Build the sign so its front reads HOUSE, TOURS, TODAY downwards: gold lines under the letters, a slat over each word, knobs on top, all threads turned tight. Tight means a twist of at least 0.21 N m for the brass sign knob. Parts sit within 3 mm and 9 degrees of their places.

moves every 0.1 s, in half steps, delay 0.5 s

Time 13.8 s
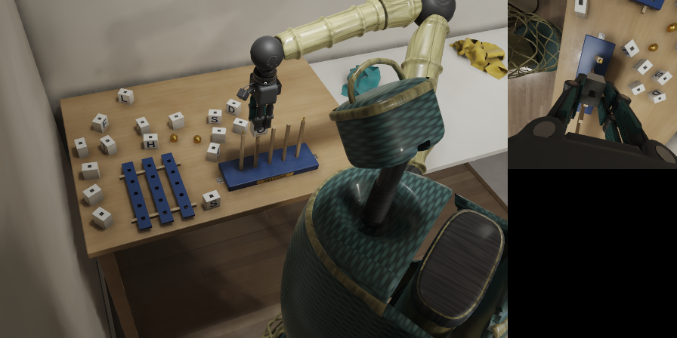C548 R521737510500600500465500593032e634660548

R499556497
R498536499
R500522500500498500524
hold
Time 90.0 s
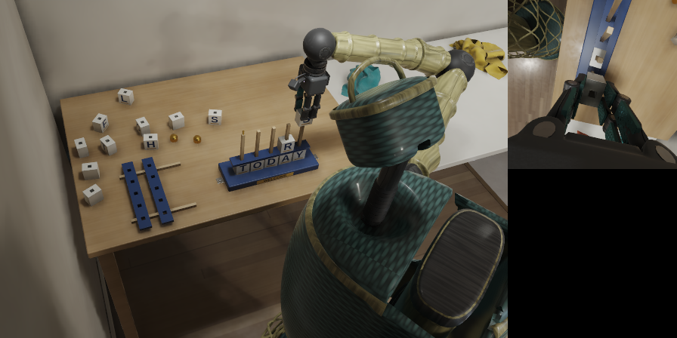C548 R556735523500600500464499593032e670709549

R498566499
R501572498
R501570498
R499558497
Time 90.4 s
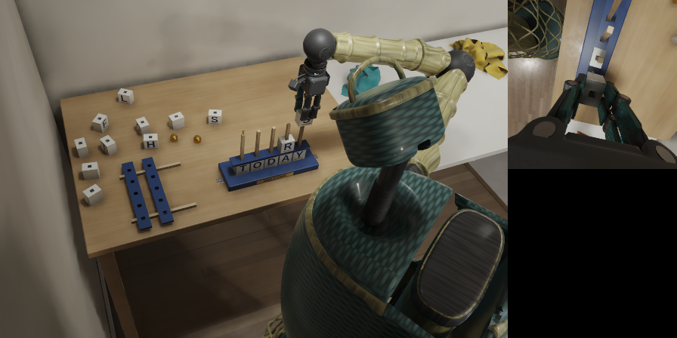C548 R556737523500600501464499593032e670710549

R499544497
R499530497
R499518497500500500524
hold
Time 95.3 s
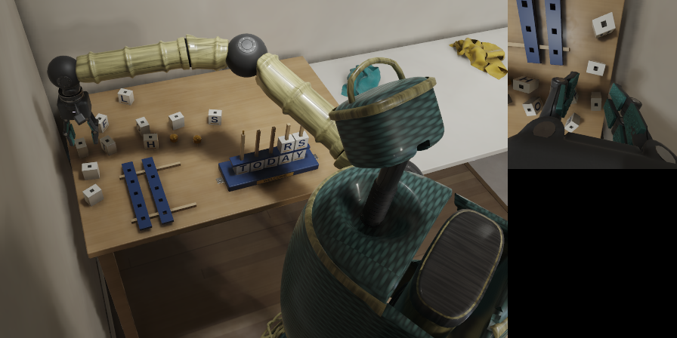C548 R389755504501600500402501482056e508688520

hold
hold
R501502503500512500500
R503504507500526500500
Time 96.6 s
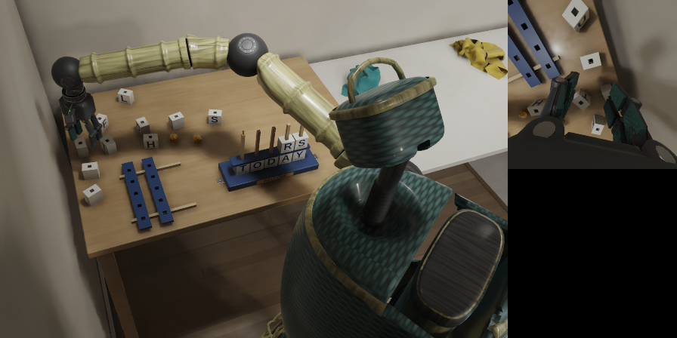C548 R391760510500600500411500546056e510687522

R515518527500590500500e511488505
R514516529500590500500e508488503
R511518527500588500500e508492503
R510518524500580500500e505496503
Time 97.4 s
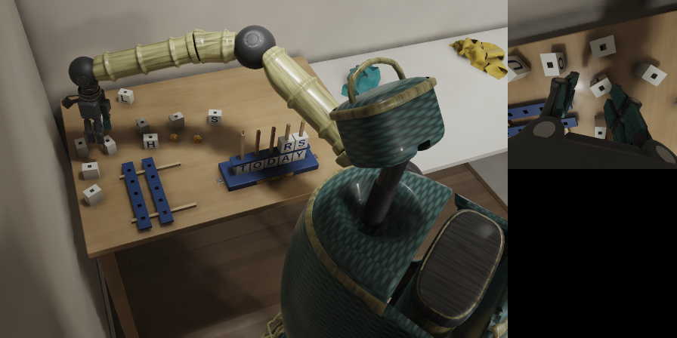C548 R397768523500600500528500596056e514683525

R501504506500518500500
R501502503
hold
hold
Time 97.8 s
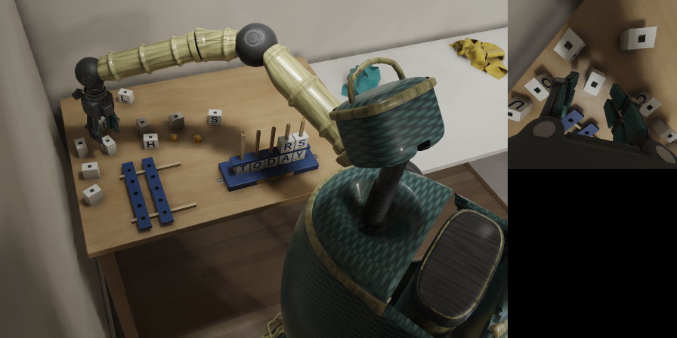C548 R399771527500600500570500572056e515681525

hold
R501512498
R499524497e498516506
R499534497
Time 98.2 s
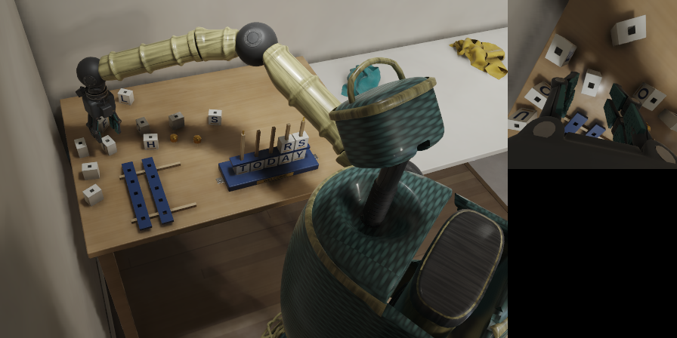C548 R399771528500600500574500568056e515680525

R499538497500498500500
R499532497
R499518497
R500506500
hold
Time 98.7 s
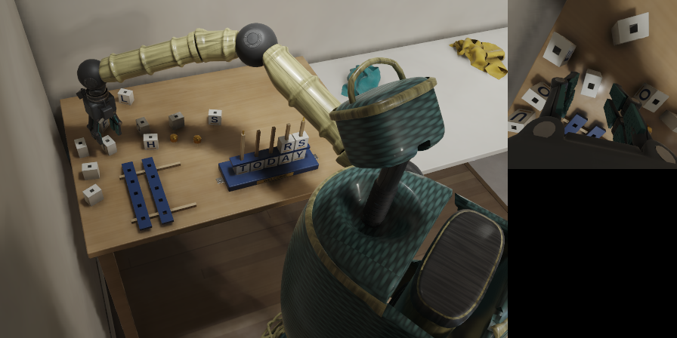C548 R399775528500600500574500568056e515683526

R500500500500500500465
hold
hold
hold
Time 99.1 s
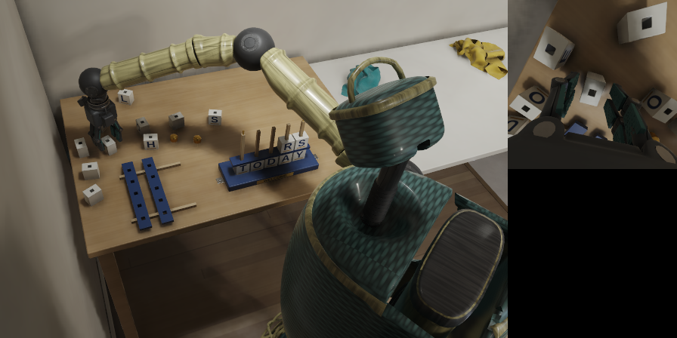C548 R399781527500600500573500568056e514685525

hold
hold
R501482498
R504466498500498500500
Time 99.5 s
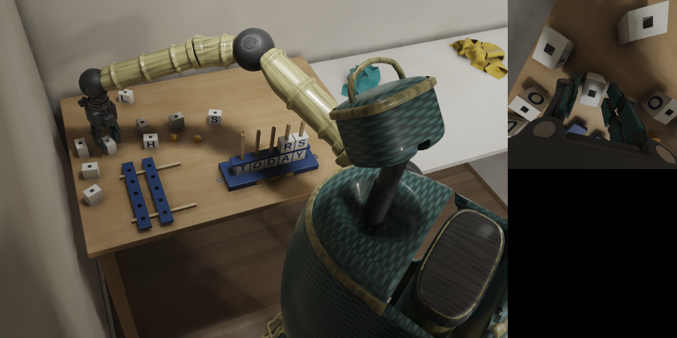C548 R399781527500600500573500568032e513685525

R522452496500492500500e530470513
R546446490500486500500e548458526
R576442485500478500500e573440536
R600444479498470499500e590438543
R608446478498466499500e598442544
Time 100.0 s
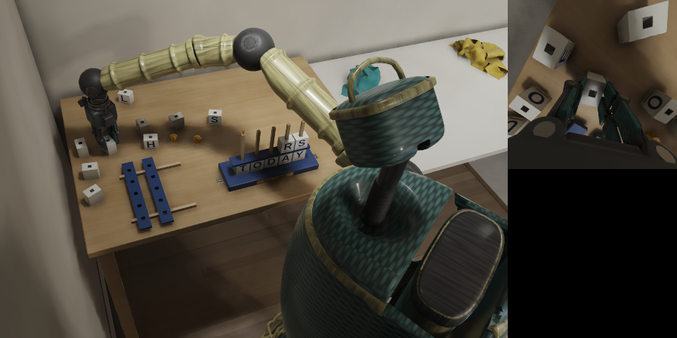C548 R399778527500600500573500569032e514683525

R611446477498466499500e599448540
R611446477499466497500e603452535
R612444475499466497500e602460532
R612444476499466497500e602466529
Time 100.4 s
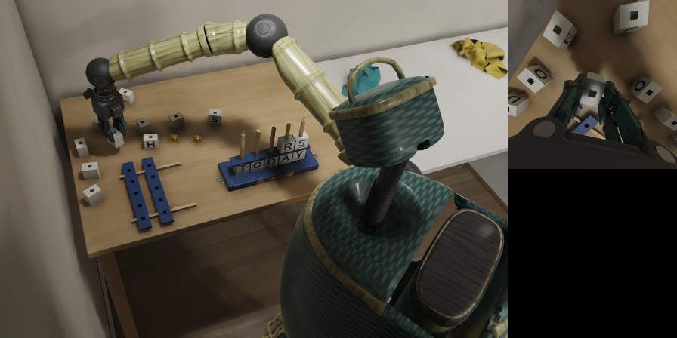C548 R412767525499600501563500578032e530671533

R611446477499466497500e604472526
R611446477498466496500e603478523
R611446477498466496500e606482520
R611444477499466497500e607488518
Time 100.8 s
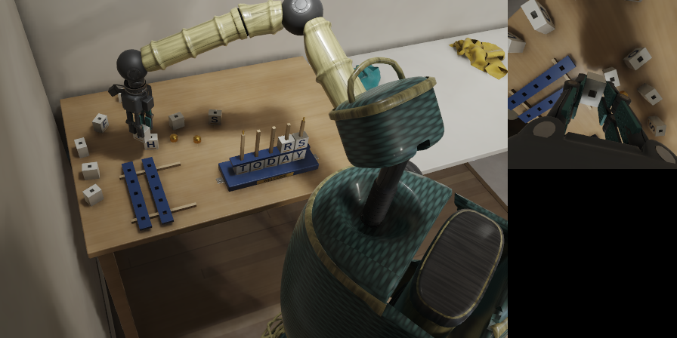C548 R439754519499600501538500593032e553660541

R612446475499466497500e608494516
R612446475499466497500e607500514
R611446477499466497500e607506511
R605448478499468497500e602510507
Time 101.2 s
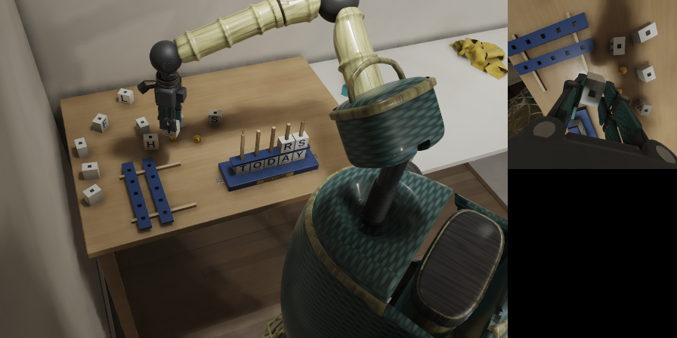C548 R461743515499600500516500599032e576654546

R596454481499470497500e591514505
R582464484499474497500e575516504
R564478486499480497500e558516504
R544504489499486497500
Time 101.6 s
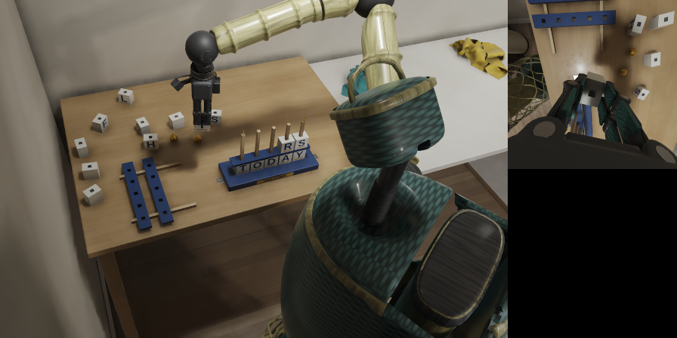C548 R485731510499600501490499600032e601654549

R526528494499492497500
R509530497
R501522498
hold
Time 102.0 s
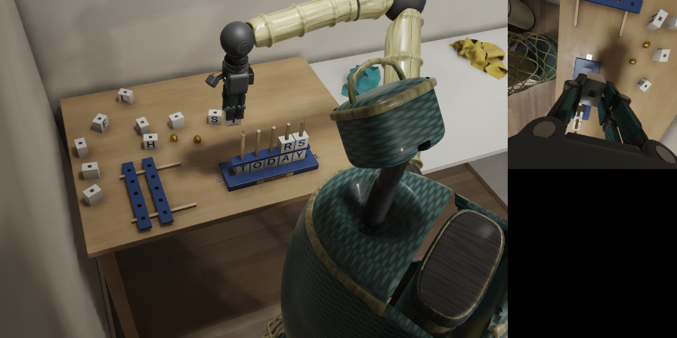C548 R505722506499600500469499595032e618658550

hold
R500500500
hold
hold
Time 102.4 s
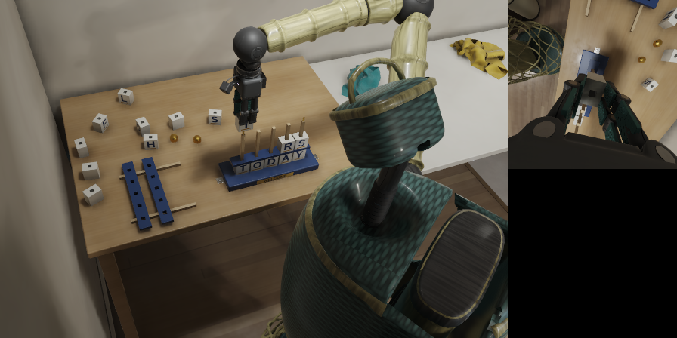C548 R510727505500600500465500594032e621660551

hold
hold
R498510499
R498522499
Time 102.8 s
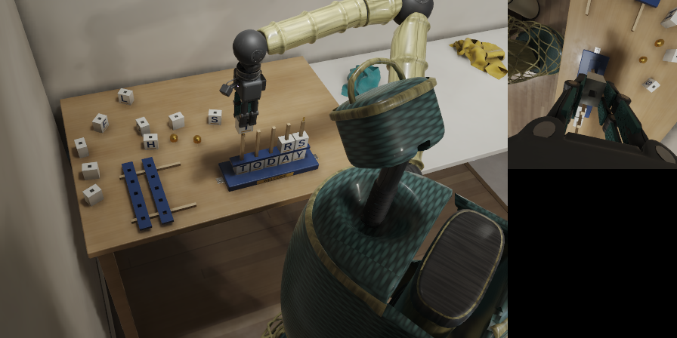C548 R510728505500600500465500594032e621661551

R498526499
R498522499
R498516499e497512508
R498512499e502510508
R500508500
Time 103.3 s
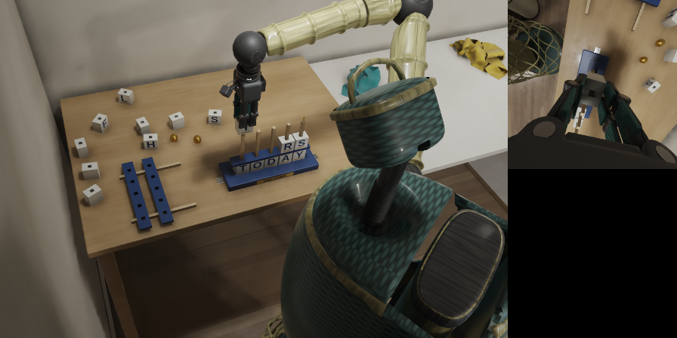C548 R510730505500600500465500594032e620661552

hold
hold
hold
R499512497
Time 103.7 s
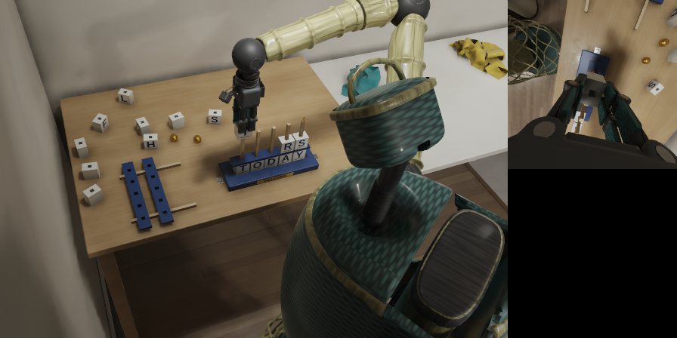C548 R510734505500600500465500594032e619663553

R498528499
R500548500
R500564500e490526515
R498572499
R498572499
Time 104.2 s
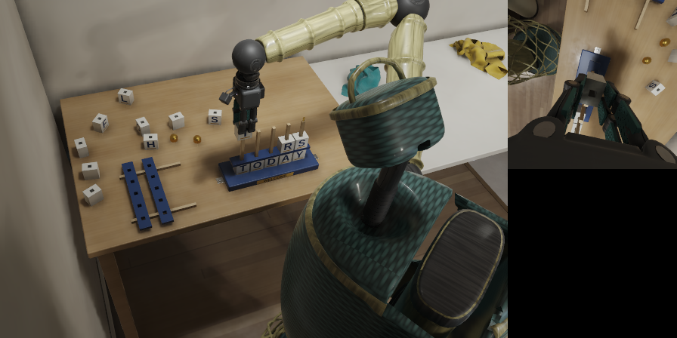C548 R510735505500600500465500594032e619663553

R499558497
R499544497
R500528500
R500518500500500500524
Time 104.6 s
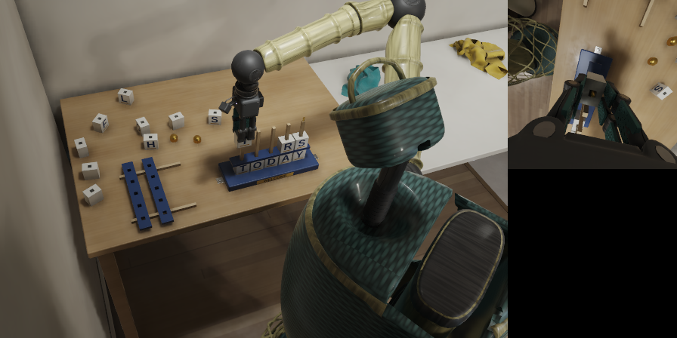C548 R510747505501600500465500594032e616667555

R498508499e501508506
R499502497
hold
hold
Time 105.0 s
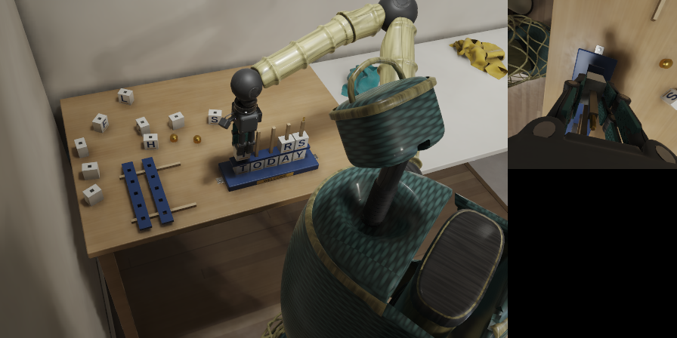C548 R510759505500600500465500594032e613670557

hold
R500484500
R500462500
R501432498
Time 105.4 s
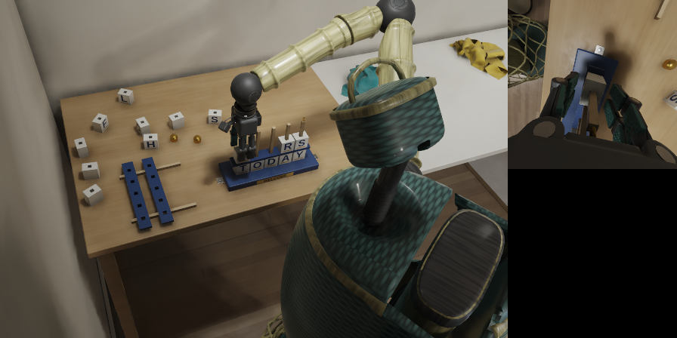C548 R510761505500600500465500594056e613671557

R499408497e524476487
R498396499e522476486
R493402503500502500500
R480426511500508500500
R463456518498516499500
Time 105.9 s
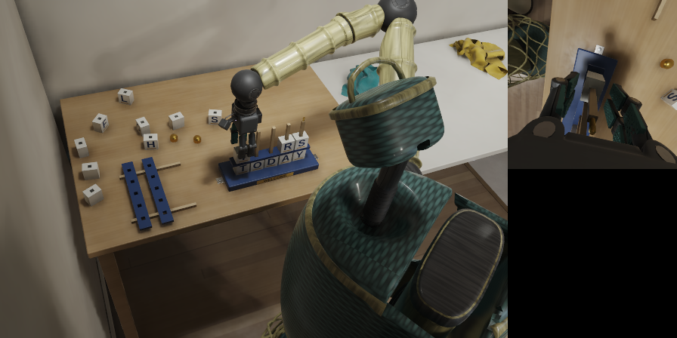C548 R510755505500600500465500594056e616668556

R436496533498528499500e449482496
R415528546500538500500e427488500
R404546550500544500500e415492499
R403552552502546501500e410496496
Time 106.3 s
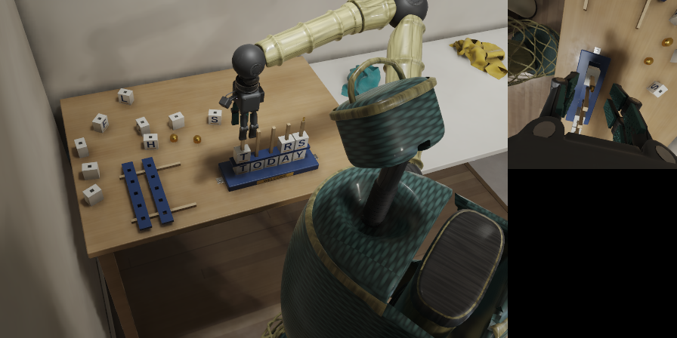C548 R508732506500600500467500594056e619662552

R402554554502546501500e409500495
R399552554502546501500e407504494
R399552554502546501500e405508493
R399554554502548501500e404514492
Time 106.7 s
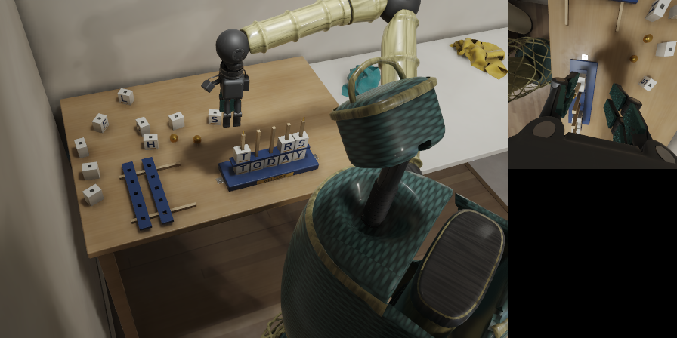C548 R494734514500600499489501599056e604658552

R399554554501548503500e406518488
R401554555501546503500e407524487
R401552555503546502500e405530485
R402554554503546502500e403536482
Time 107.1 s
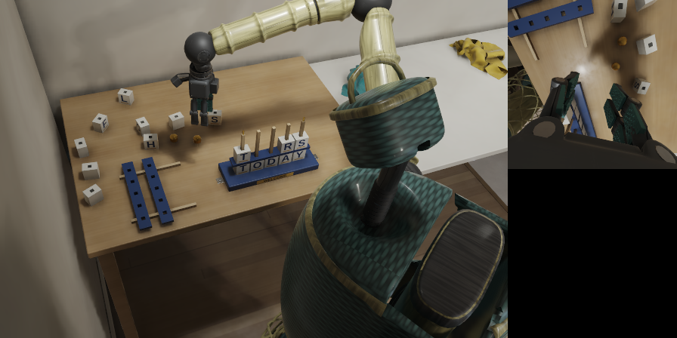C548 R472746526501600499524500597056e583659550

R408550548502542501500e412538480
R418544545502538501500e419540480
R433536536502532504500e434534483
R447530527502526504500e451528486
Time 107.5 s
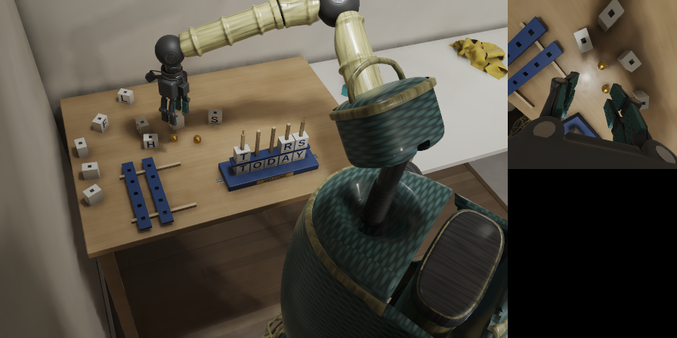C548 R450757538501600499556500583056e561665547

R466518518502516501500
R479510512502510501500
R491506506
R499502502
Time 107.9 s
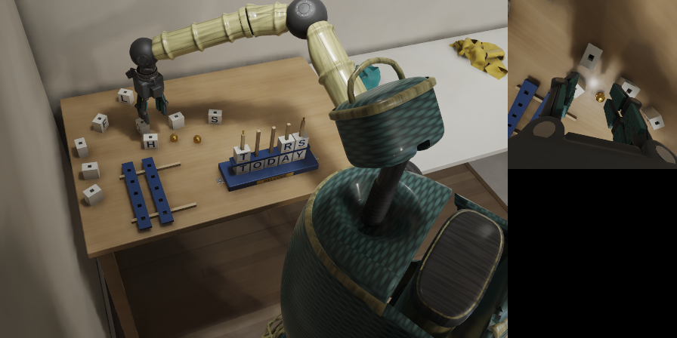C548 R429768549501600499580500560056e544673543

hold
hold
R500512500
R500524500
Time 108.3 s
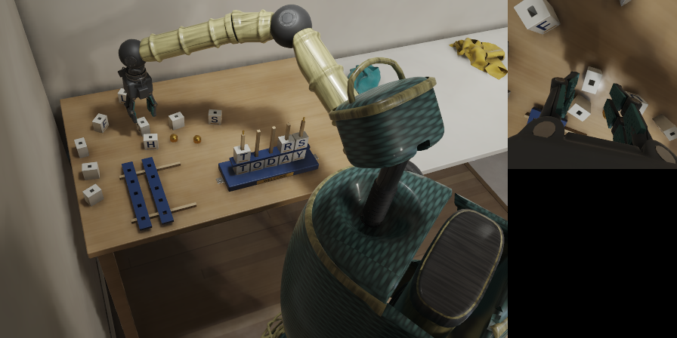C548 R424771552500600500585500552056e538676541

R498534499
R498536499
R501530498e497516505
R501520498e498514506
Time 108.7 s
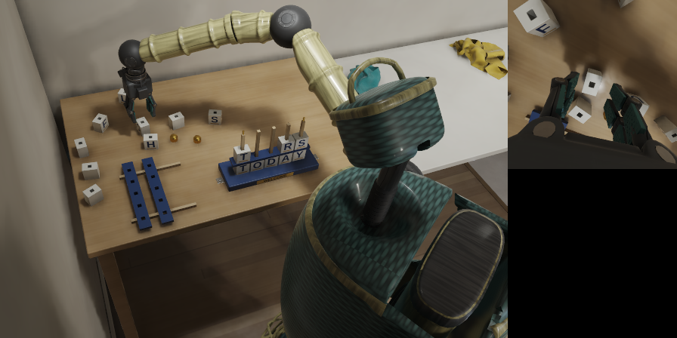C548 R424771552500600500585500552056e538676541

hold
hold
R498498499500500500466
hold
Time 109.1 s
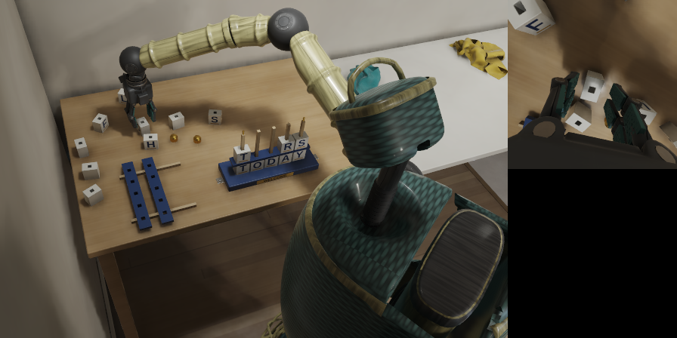C548 R424779552500600500585500552056e537680542

hold
hold
hold
hold
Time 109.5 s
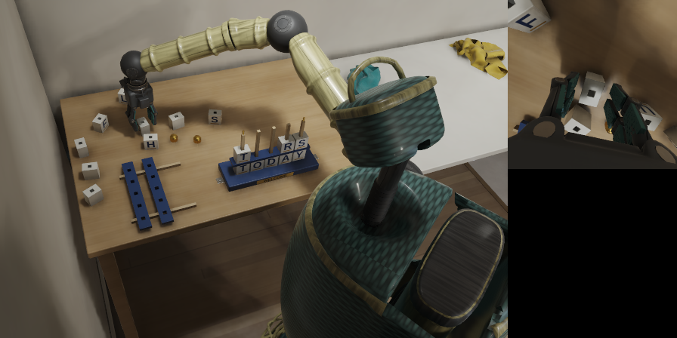C548 R424781552500600500585500552056e536681542

hold
hold
R501484498
R504466498
R512442494500496500500
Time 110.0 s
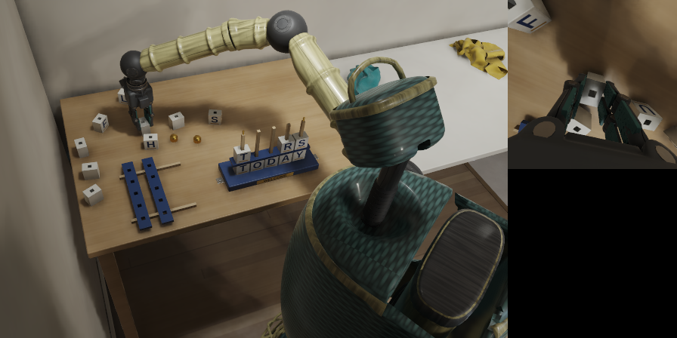C548 R424781552500600500585500552032e536681542

R526426487500488500500e538460505
R556428476500476500500e565454516
R584440463500466500500e587452522
R598446456499462497500e598456524
R602446454499458497500e601462524
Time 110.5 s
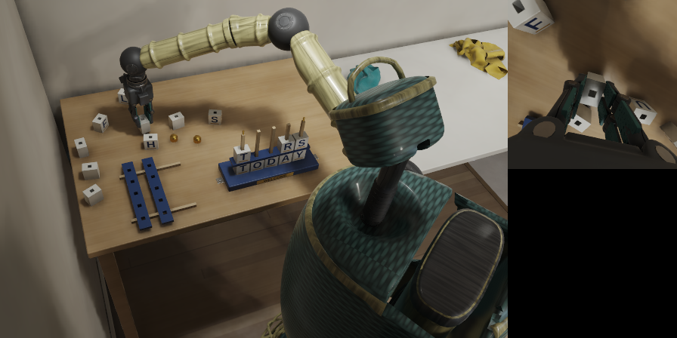C548 R425774551500600500585500553032e539676542

R602446454499458497500e601466519
R604446455499458497500e603474516
R604446455498458499500e602480515
R605446454498458496500e601486512
